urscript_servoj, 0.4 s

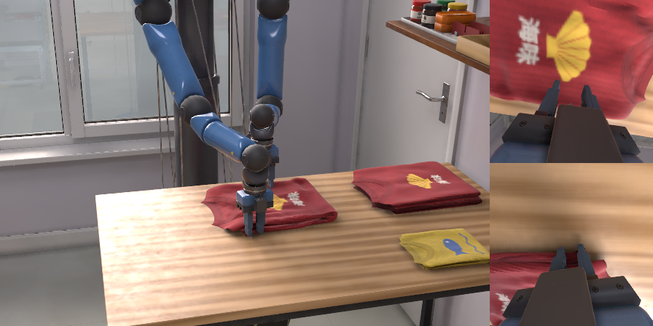R joints -9 38 50 0 -89 9, 641 -126 19, -1 0 -100, 0 -100 0, 25. L joints -32 7 104 -2 -106 22, 432 6 49, 9 -2 -100, -16 -99 0, 44. Torso joints 705. Base. Camera 2157 -888 944, -83 40 -39, 43 90 1
servoj([-0.1583, 0.6677, 0.8762, 0.0015, -1.5521, 0.1594]) # right
rq_move(187) # right
servoj([-0.5545, 0.1209, 1.8107, -0.0354, -1.8470, 0.3819]) # left
rq_move(136) # left
set_torso([0.705])
set_base([0.000, 0.000, 0.0000])

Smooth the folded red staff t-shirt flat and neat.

servoj([-0.1587, 0.6694, 0.8691, 0.0013, -1.5465, 0.1594]) # right
servoj([-0.4521, 0.2146, 1.7288, -0.0173, -1.8773, 0.2847]) # left
rq_move(200) # left
set_base([0.000, 0.000, -0.0001])
